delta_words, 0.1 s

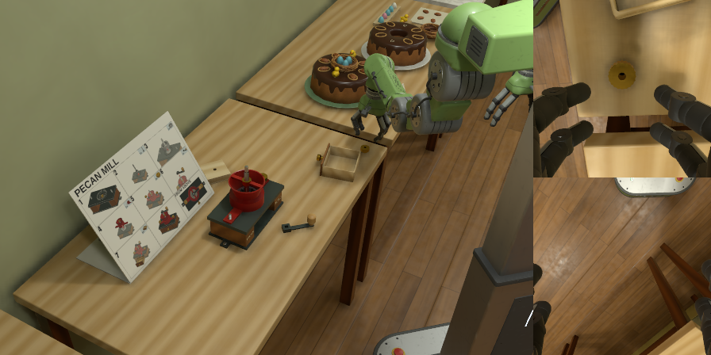R 744 996 1480, 0 100 0, -97 0 -23, 126, tips 18 -74 147, 18 74 147, -18 74 147, -18 -74 147. L 362 1188 1658, -1 100 0, -85 0 53, 51, tips 18 34 147, 18 -34 147, -18 -33 147, -18 33 146. Base. Camera 2078, 1 64 77, 100 -1 0

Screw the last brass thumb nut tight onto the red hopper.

R right 0 tipaway 0 L left 1 down 22 near 1 tipaway 0 open 1t500500500i500499500m500500500r500500500 B500500500
